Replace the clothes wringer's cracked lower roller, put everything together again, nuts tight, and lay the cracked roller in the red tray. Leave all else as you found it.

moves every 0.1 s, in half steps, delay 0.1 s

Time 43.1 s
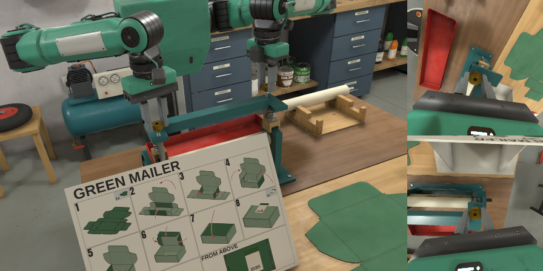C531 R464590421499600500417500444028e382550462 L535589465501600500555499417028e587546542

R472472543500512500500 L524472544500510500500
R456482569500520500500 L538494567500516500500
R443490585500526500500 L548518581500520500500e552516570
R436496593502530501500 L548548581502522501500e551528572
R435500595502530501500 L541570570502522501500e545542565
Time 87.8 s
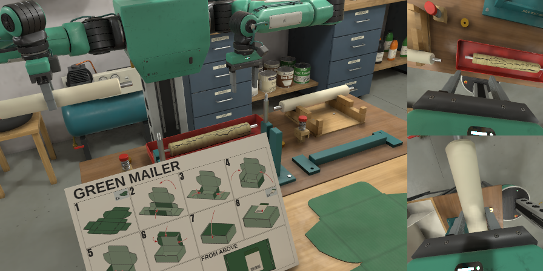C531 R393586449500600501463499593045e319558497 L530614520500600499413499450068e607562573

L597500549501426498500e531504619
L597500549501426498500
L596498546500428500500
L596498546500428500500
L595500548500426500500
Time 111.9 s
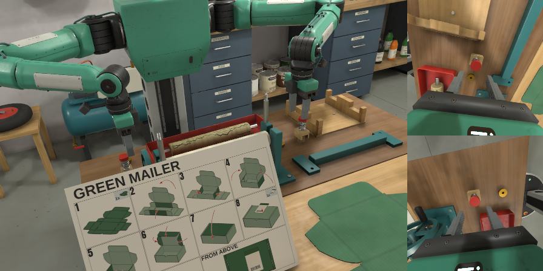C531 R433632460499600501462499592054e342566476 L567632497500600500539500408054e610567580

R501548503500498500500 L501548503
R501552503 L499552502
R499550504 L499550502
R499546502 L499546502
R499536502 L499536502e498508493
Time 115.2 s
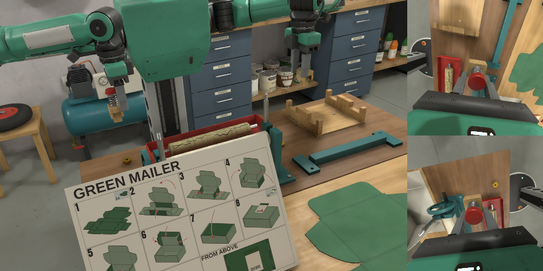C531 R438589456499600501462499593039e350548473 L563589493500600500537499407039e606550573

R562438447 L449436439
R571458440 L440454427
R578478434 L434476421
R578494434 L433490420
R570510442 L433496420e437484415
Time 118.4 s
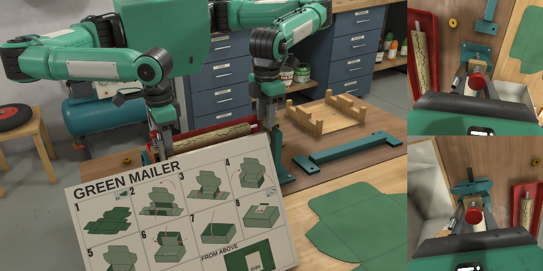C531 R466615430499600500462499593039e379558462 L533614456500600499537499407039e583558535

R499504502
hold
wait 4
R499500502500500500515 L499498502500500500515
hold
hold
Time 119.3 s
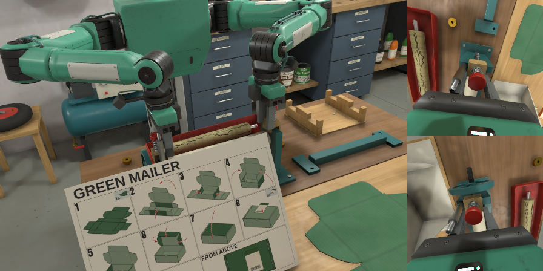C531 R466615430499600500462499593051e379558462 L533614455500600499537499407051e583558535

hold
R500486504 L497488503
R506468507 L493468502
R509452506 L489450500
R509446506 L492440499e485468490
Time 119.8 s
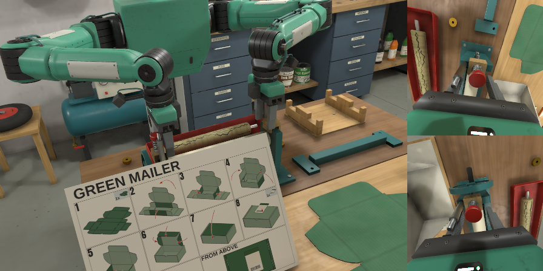C531 R467612430499600501463499593054e379556462 L532610455500600500537499407054e583556534

R505434504 L496430500
R500416504 L497412501
R497408503 L503408503
R491416501 L510416506
R474434496 L531438514
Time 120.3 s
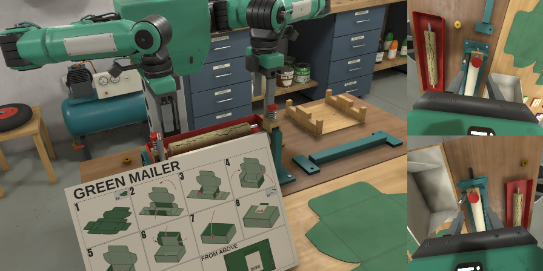C531 R467592431500600500462500593054e381547463 L532590455500600499537499407054e581546535

R448452490 L560462523e526486532
R427472484 L583480530e539496543
R417484482e440496515 L595492533e543504549
R422492485 L600498535e544508552
R440496489 L604500536
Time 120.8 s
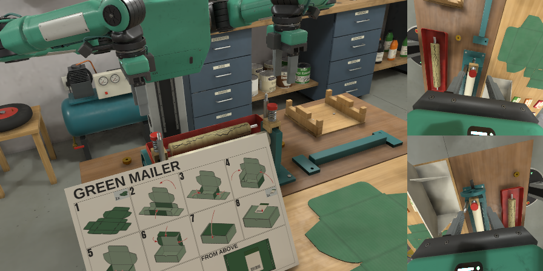C531 R451583427500600500463500593054e367545467 L551583461500600499537499407054e591545547

R464496494 L604500536
L604500536
R497498501 L604502536
L604504536e527508547
L601510538e524508544
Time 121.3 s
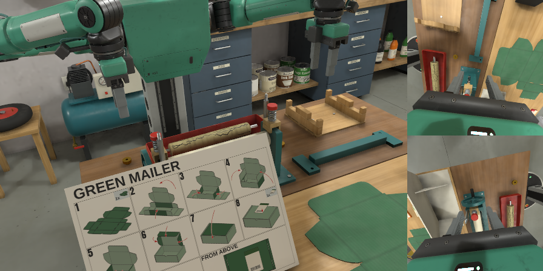C531 R445583425499600501462499593054e364545468 L578583471500600500537500407054e601548562

L598516536e521514538
L596528534e520518538
L593540532
L587554530
L577566528
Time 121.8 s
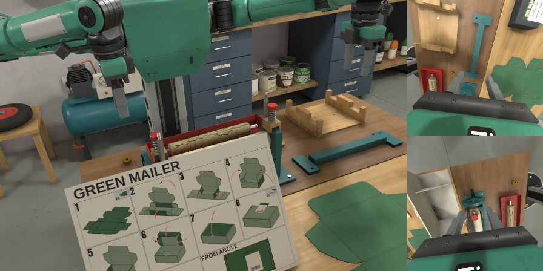C531 R445583425499600501463499593054e364545468 L604591479500600500537500407054e606553573

L562578522
L547590518
L532596512e505532509
L516598508
L505584504
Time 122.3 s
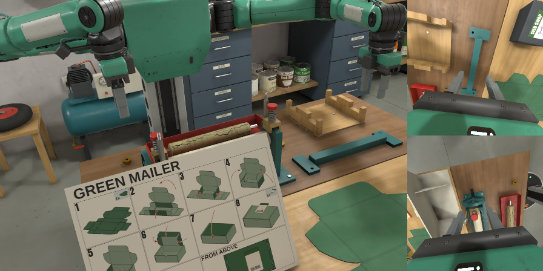C531 R445583425499600501463499593054e364545468 L618614484500600500537500407054e609562578

L499562502
L497534501
R497498503 L497514501
hold
hold
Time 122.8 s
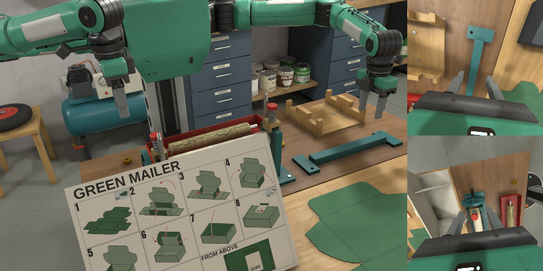C531 R445583425499600501463499593054e364545468 L619627484501600500537500407054e609566578

hold
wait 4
L486514499
L472534494
L464550488
L463554485
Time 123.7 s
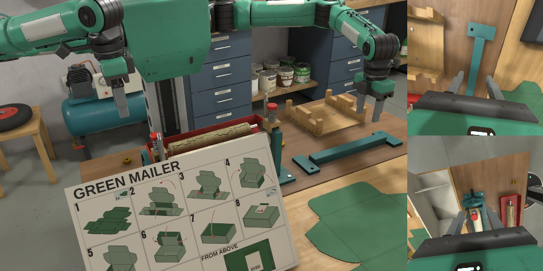C531 R445583425499600500463499593054e364545468 L615632483501600500537500407054e609569576

L460556487e492518477
L462554487e491516475
L468552489
L473550492
L484546498
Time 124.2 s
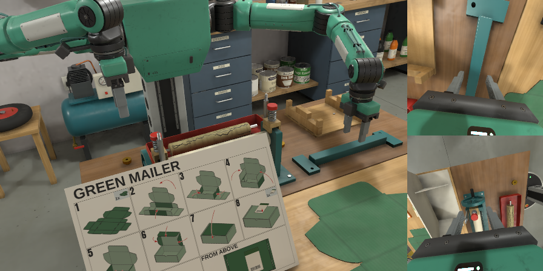C531 R445583425499600500463499593054e364545468 L606647479501600500537500407054e607574571

L494540500
L497534501
L497526501
L499514502
hold
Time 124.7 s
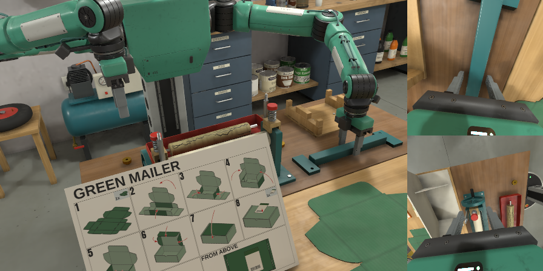C531 R445583425499600501463499593054e364545468 L605656479501600500537500407054e606578570

hold
hold
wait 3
L497496501499500497460
L497496501499500497460
L499498502500500500460
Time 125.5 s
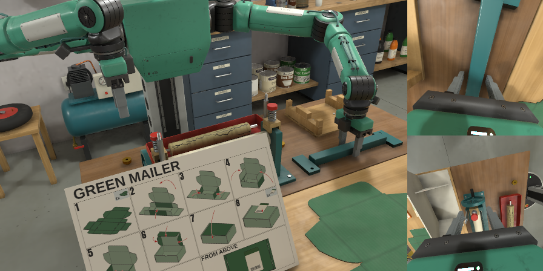C531 R445583425499600501463499593054e364545468 L605656478502600499537499407032e606578570

L499498502500500500468
L499498502500500500500
hold
L499488502
L499468502
L499438502e503472499
L496410500
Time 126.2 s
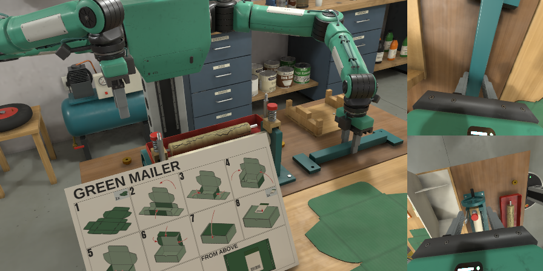C531 R445583425499600501463499593054e364545468 L605652479501600500537499407032e607575571

L496388500
L497380501
L497380501e499454497
L494382500
L491380496
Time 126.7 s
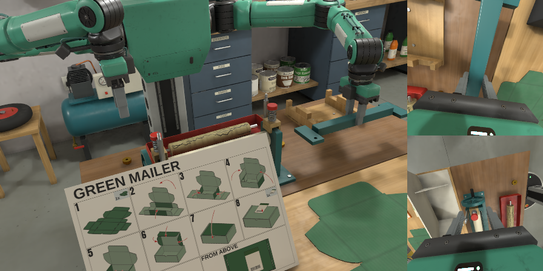C531 R445583425499600501463499593054e364546468 L605624479501600500537499407032e608564573

L486380497
L478384496
L469386492e487458478
L456394487e483458467
L441404481e479458462
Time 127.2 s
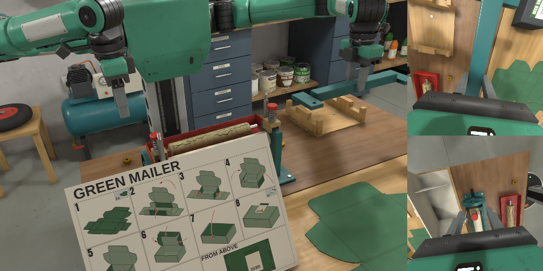C531 R445583425499600501463499593054e364545468 L598595477501600500537499407032e605554570

L421426476e474466456
L408450471e472474450
L398472469e470486445
L395486467e467488442
L395492467e463490440
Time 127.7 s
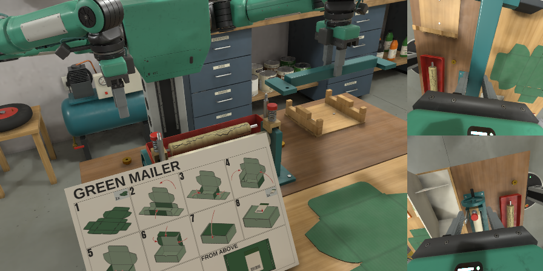C531 R445583425499600501463499593054e364545468 L575585468501600500537499407032e599548558

L395492467e459490439
L395492467e456492438
L395492467e452492436
L395494467e448492436
L397492468e443492437
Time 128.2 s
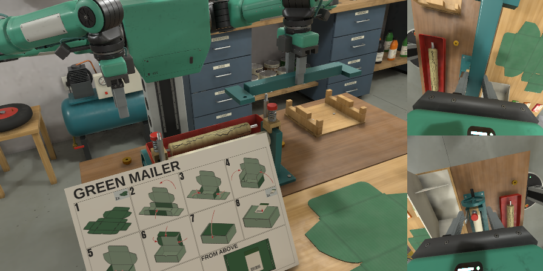C531 R445583425499600501463499593054e364545468 L547585459501600500537499407032e587545542

L397492468e439494437
L397492468e432492437
L397494468e429494440
L397492468e426496443
L398492469e422498446
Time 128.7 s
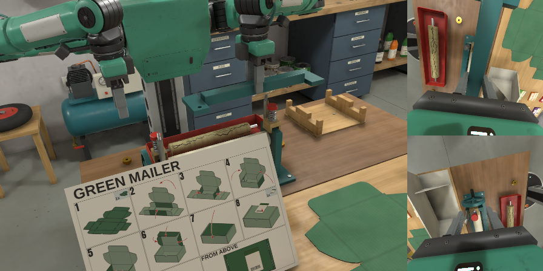C531 R444583425499600501463499593054e364545468 L519585449501600500537499407032e570543527

L404494471e421498450
L419500477e431502458
L440506483e446506468
L464516492e468514479
L486522499e485516488
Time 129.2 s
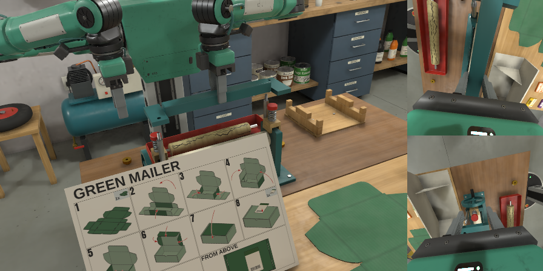C531 R444583425500600501463499593054e364545468 L500588443501600500537499407032e555544518

L497518503e494512493
L500506504e495506496
Le493502495
hold
hold
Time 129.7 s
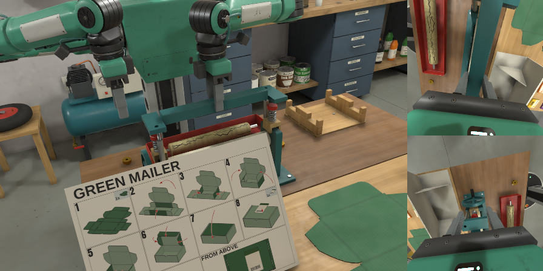C531 R444583425499600501463499593054e364545468 L499592443501600499537499407032e555546517

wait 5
L502492505
L504490506
hold
hold
hold
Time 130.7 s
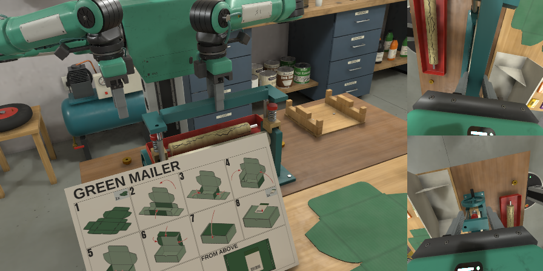C531 R444583425499600501463499593054e364545468 L500591443501600499537499407032e556545518

L501498503
L501502503502500501500
L501504503
L501504503
L500504504
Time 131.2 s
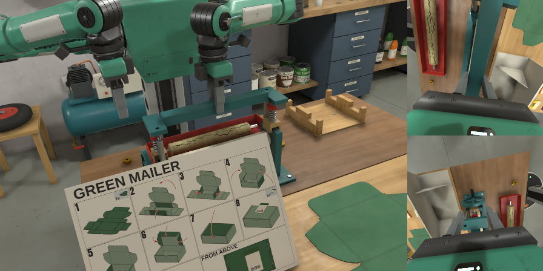C531 R444583425499600501463499593054e364545468 L500594443501600500537500407032e556547517

L500504504
hold
hold
hold
L500498504
L500506504
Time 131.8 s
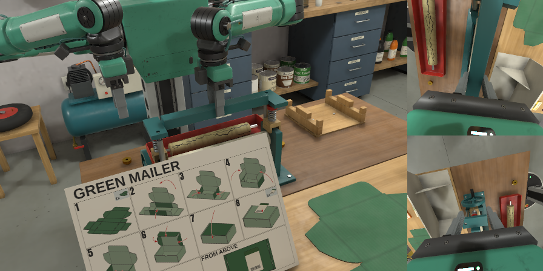C531 R444583425499600501463499593054e364545468 L500595443501600500537500407032e556548517

L502512505
L503510503
hold
hold
hold
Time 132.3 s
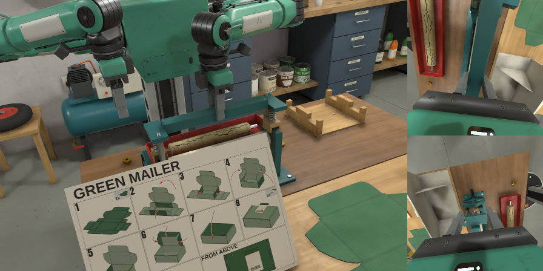C531 R444583425499600501463499593054e364545468 L500598443501600500537500407032e556549517

hold
hold
L501504503500500500520
hold
hold
hold
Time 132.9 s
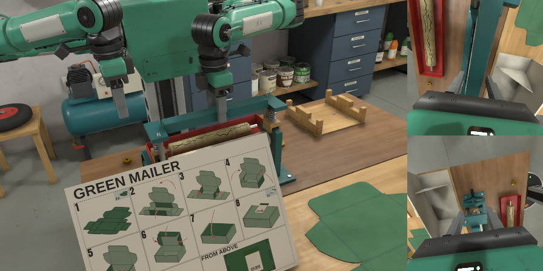C531 R444583425499600501463499593054e364545468 L500599443501600500537500407052e556550517

L500484504
L500460504
R496498516499500502496 L502444505e490470503
R487498540499496502500 L505444509
R476500568500492500500 L517452522500502500500
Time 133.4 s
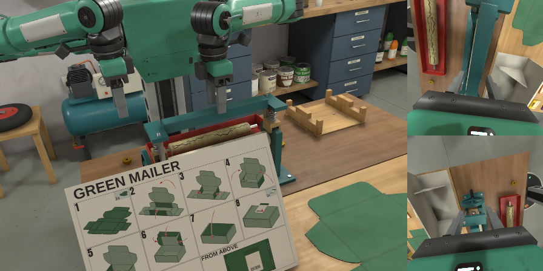C531 R443583428499600500462499592054e361545469 L500589443501600500537500407052e556544518

R465502589500488500500 L538464541500506500500
R462506603500488500500 L559476558500508500500
R463512606502486501500 L574488570500510500500
R462522603502486501500e442512529 L580496576500512500500e584500561
R461536601502484501500e443516531 L580502576500512500500
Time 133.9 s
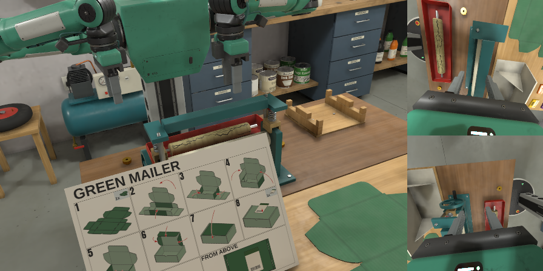C531 R433586453499600499451500587050e345549476 L515584457501600500530499405052e573543530

R462548597502484501500e448524529 L577506577502512501500
R466562588502484501500e456528526 L576512575502512501500
R470574576502482501500 L577522573500514500500
R476584568502482501500 L575534572500514500500
R480594557502482501500 L568550568502514501500
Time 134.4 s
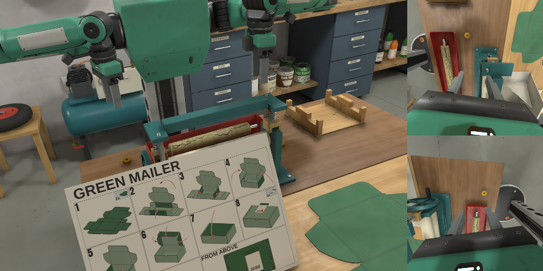C531 R424603475499600500438500579050e333556483 L535589477501600499518499402052e593547549

R483600543502482501500 L562562561502516501500
R488604530500484500500 L555572552501516498500
R491606522500484500500e495536502 L546582546501516498500
R494606515500486500500e499534497 L535592537502516501500
R497602507500488500500 L528598528502514501500
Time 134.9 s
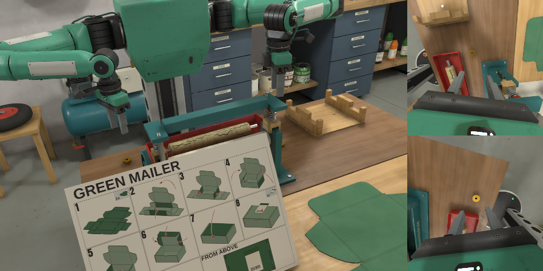C531 R421631482499600500427499568050e330567485 L549610490501600500503500400052e604559565

R500588504500490500500 L520600521500514500500e514540525
R499566502501492498500 L514602514500514500500e508538514
R499538502501494498500e508512497 L509600510500512500500
R499514502 L504598506500510500500
L500584504498510499500
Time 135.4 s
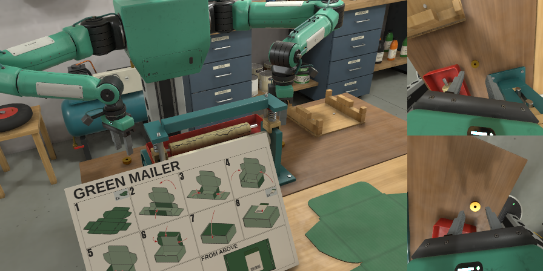C531 R421647483499600501423499563050e331572484 L552637493501600500492500400052e606569568

L499564502
L500534500500504500500
L499512502
hold
hold
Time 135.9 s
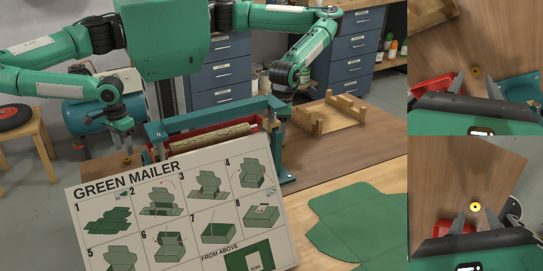C531 R421647483499600501423499564050e331572484 L552646493501600500488501401052e605574567

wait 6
L500500500
hold
hold
hold
R499516502 L497516501
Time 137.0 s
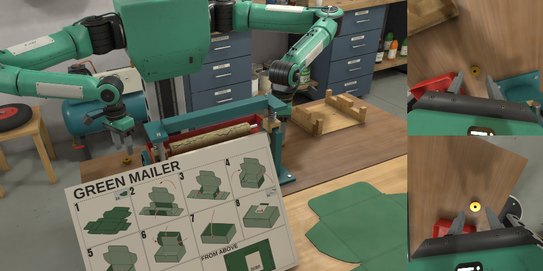C531 R421647483499600501423499564050e331572484 L552646493501600500488501401052e605574567

R499534502497500501500 L497532501497500501500
R499542502 L499540502
R501538503 L501538503
R501530503 L499532502
R499522502 L499524502
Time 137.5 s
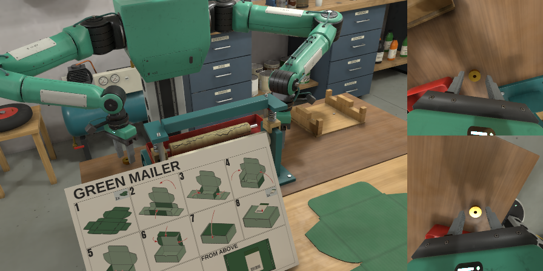C531 R421656483499600500423499564050e333576483 L552656493500600500488500401052e605578567

R499512502
L499502502
hold
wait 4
L501498503501500498500
R499498502500500500460 L501498503501500498460
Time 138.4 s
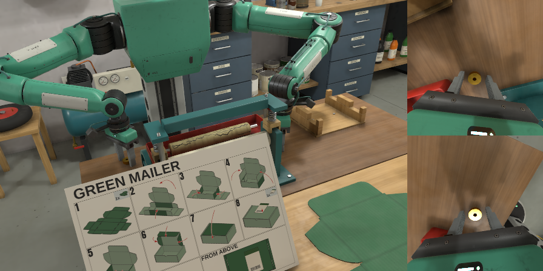C531 R421658483499600500423499564050e333577483 L552657493501600500488500401052e605579567

R499498502500500500460 L501498503500500500460
R499498502500500500460 L501498503500500500460
R499498502500500500471 L499498502500500500471
R500496500 L499494502
R500480500500498500500 L499480502500498500500
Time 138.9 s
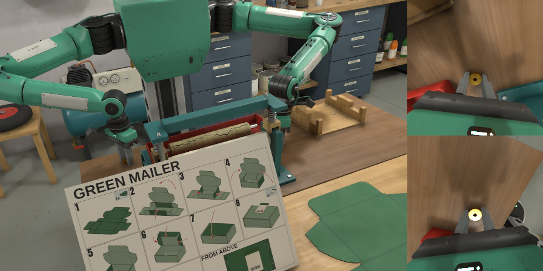C531 R421658483499600500423499564029e333577483 L552657493501600500488500401028e605579567

R499458502500496500500 L499460502500496500500
R500434504500488500500 L499436502500492500500e504470501
R499416502500480500500e492462503 L499418502500486500500e505462504
R500402500500476500500 L499404502500482500500e502460501
R503394499500474500500 L497398501500480500500e504458501
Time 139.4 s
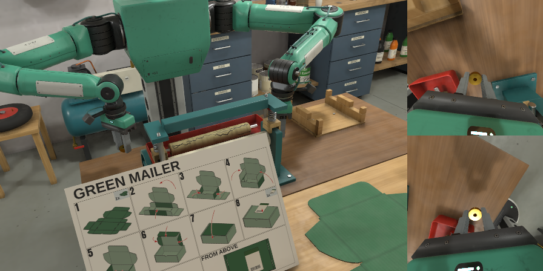C531 R421640483499600500415499553029e330569485 L552640493501600500497500400028e606571568

R506394496500470500500 L496396499500478500500
R508394490502468501500 L495396496500476500500
R513396484502468501500 L495396491500474500500
R516398476500466500500 L492396488500474500500
R522402470500462500500e526460482 L489398485500472500500e485452477
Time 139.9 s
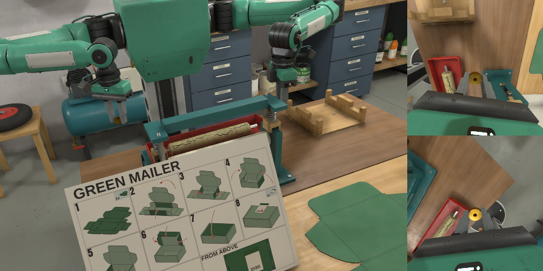C531 R424612479499600500404499526029e332560484 L551613491501600500520500402028e605561567

R527404463500462500500e535458477 L485400479500470500500e481450471
R533412453500464500500e543462472 L479404470500472500500e474452462
R540422443500464500500 L475410460500476500500
R545434434500466500500 L467422446501478498500
R550446427498466499500 L458434436500480500500
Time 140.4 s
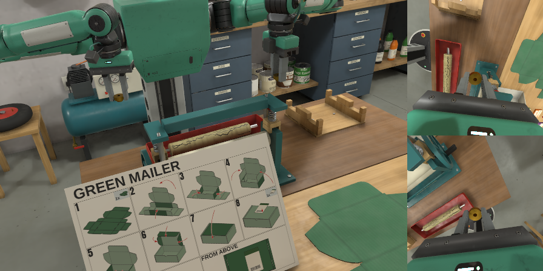C531 R434590465499600501400499493029e343551477 L545588481501600500543500410028e598548556

R554460422498468499500 L452460430498480499500
R557470419498470499500e571486466 L454486430498482499500
R561482416498472499500e577484468 L465510446498486499500
R561492415498472499500 L479528466498492499500
R561496416498472499500 L492536486
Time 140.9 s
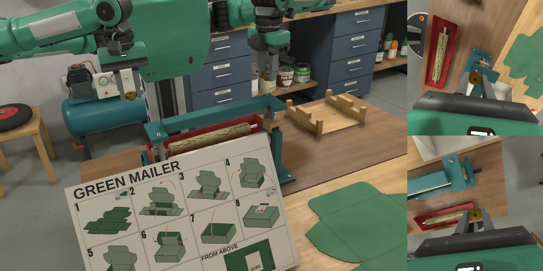C531 R449584442500600501406500465029e362547468 L535586465501600500555499417028e587546542

R561498416498474499500 L499534497
R557502421497474501500 L501520503
R549508429497474501500
R536520446498482499500
R523528464498492499500
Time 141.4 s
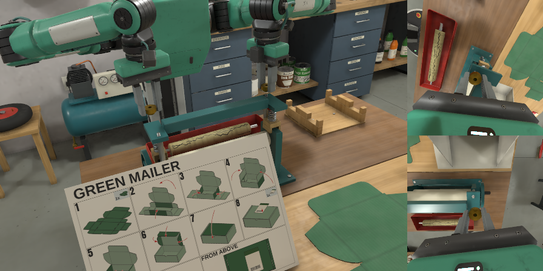C531 R463586423499600502416500445029e381548463 L535591464501600500555499417028e587548541

R511534483
R503534497
R499522502
hold
hold
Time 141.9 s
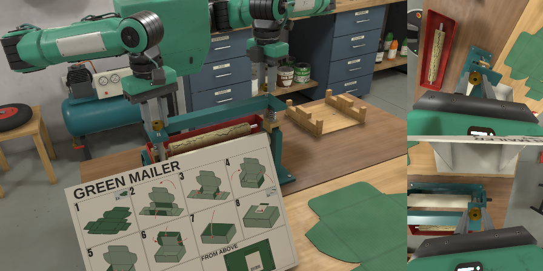C531 R464593420499600501417500445029e382551462 L535591465501600500555499417028e587548541

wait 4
R499504502 L499504504
R499508502498500499500 L499510504499498502500
R499510502 L501512503
R499508504 L501508503
R500510504 L499508504
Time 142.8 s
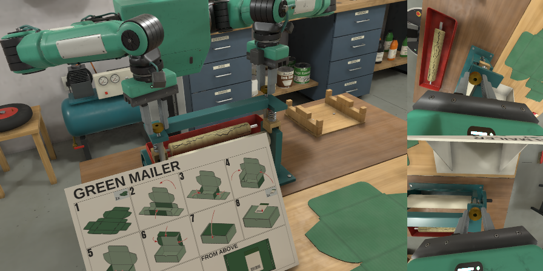C531 R464595420499600500417500445029e382552462 L535594465500600499556499417028e588550542

R499508502 L499508504e497500497
R499504502e504498500 L499506502
hold
hold
hold
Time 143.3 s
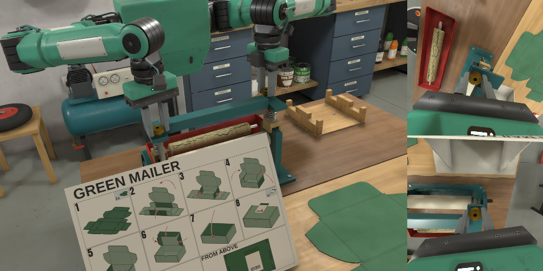C531 R464596421500600500417500445029e382552462 L535595465500600499556499417028e588549542

R499504502500544500500 L499504502500546500500
R499504502500590500500 L499504502500592500500
R499504502500610500500 L499504502501610498500e497514492
R499504502500612500500 L499504502501612498500
R499504502501612498500 L499504502500612500500
